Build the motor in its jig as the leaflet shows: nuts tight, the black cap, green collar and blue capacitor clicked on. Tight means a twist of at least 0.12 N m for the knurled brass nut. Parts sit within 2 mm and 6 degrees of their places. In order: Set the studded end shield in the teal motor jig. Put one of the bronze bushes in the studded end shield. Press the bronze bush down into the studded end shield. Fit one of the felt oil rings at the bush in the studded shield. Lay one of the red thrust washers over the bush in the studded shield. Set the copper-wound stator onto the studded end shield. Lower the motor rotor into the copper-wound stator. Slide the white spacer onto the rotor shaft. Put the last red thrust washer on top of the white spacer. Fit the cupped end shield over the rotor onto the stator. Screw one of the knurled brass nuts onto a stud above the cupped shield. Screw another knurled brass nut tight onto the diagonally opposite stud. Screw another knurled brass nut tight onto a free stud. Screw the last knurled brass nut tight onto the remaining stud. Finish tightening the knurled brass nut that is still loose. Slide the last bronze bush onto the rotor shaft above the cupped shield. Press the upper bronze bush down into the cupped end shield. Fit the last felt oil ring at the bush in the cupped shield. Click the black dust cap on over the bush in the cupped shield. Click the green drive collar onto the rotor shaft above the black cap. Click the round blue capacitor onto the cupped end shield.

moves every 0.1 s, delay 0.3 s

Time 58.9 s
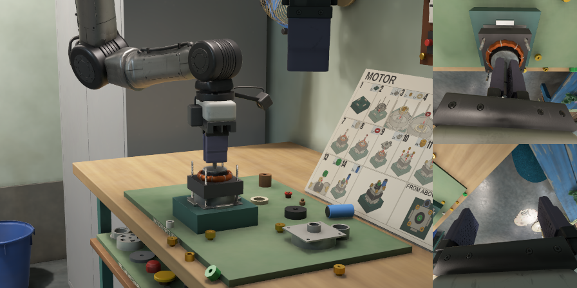C512 R521522426500600500490500401094e462480369 L498580553500600500525500403008e438537609

L500502500
hold
hold
L500500500500500500518
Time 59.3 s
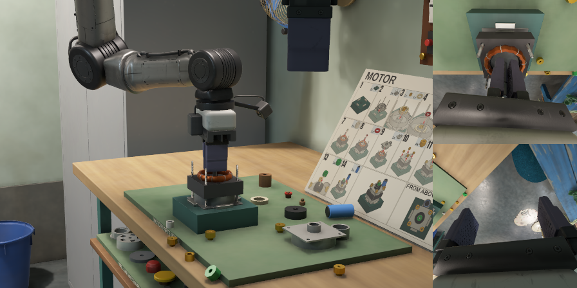C512 R521522426500600500490500401094e462480369 L497582553500600500525500403008e437537609

hold
hold
hold
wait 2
L500496500
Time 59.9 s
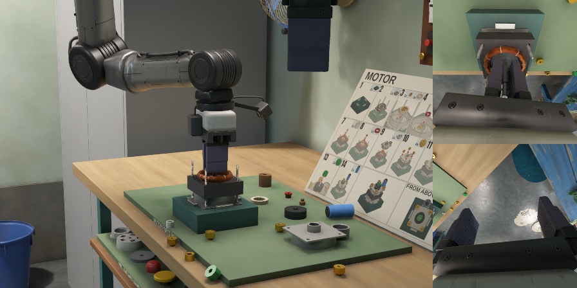C512 R521522426500600500490500401094e462480369 L498582553500600500525500403021e437537609

L500488500
L500478500
L501469500
L494467498
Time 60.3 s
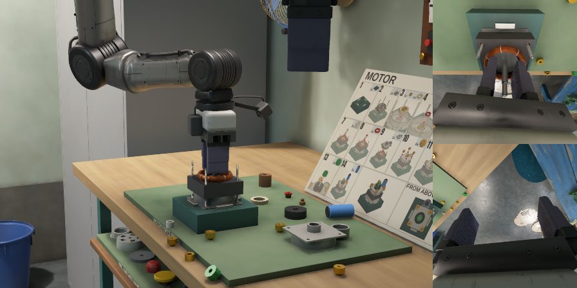C512 R521522426500600500490500401094e462480369 L497581553500600500525500403026e437537609

L483474493500501500500
L471493488500504500500
L467515484500509500500
L467531485500512501500
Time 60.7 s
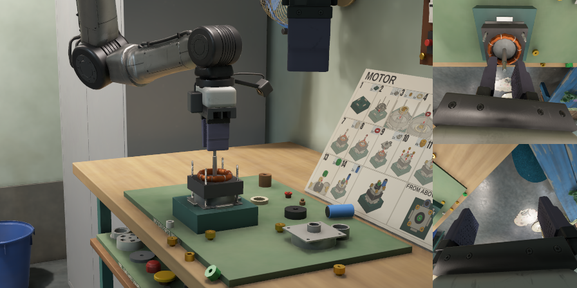C512 R521522426500600500490500401094e462480369 L497570553500600500525500403026e439537609

L471538487500513501500e487496504
L476541489500513500500e492497504
L483542492500512500500
L489539495500510500500
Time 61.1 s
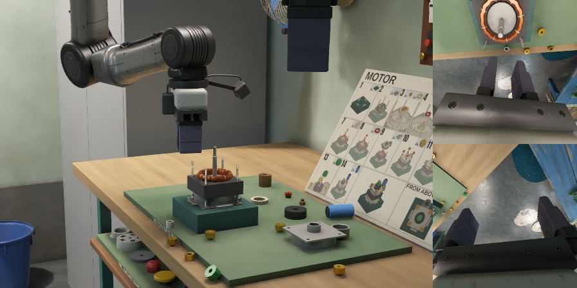C512 R521522426500600500490500401094e462480369 L484574547500600500514500401026e432536609

L494533498500509500500
L498526499500507500500
L500520500
L500513500
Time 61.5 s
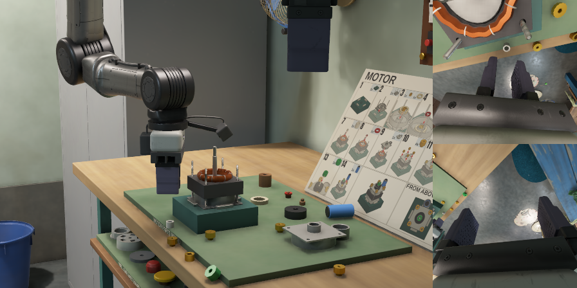C512 R521522426500600500490500401094e462480369 L476591544500600500497500400026e430536610

L500506500
L500501500
hold
hold
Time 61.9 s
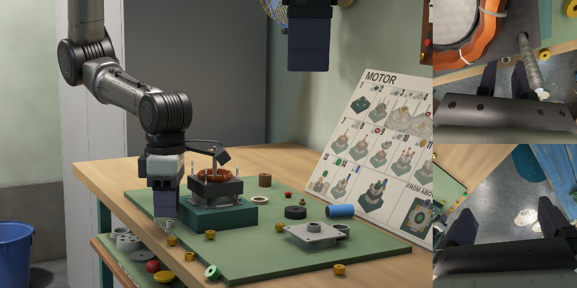C512 R521522426500600500490500401094e462480369 L476601544500600500491500400026e430536609

hold
hold
L499500500
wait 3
L500504500
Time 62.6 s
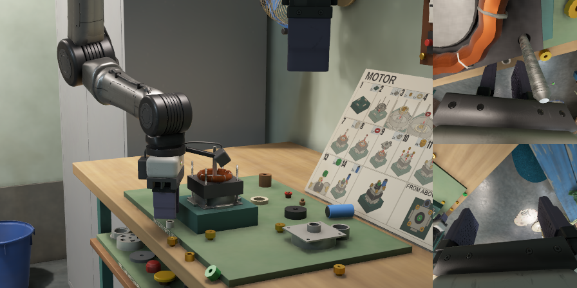C512 R521522426500600500490500401094e462480369 L476601544500600500491500400026e430536609

L500508500
L500509499
L500508499
hold
hold
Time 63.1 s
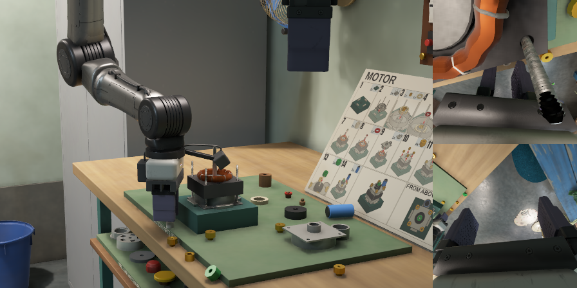C512 R521522426500600500490500401094e462480369 L475603544500600500491500400026e430537608

hold
L500500501500500500484
hold
hold
hold
